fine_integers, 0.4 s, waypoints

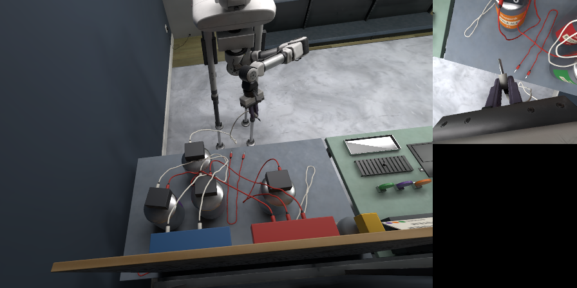R 637 40 1100, 28 14 -95, 46 -89 0, 15. Base. Camera 1307 -138 1910, -54 -3 -84, 8 99 -9
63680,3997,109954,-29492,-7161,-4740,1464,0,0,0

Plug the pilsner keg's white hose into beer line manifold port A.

68965,-3316,112401,-30558,-1996,-6023,44,1,-8,-1
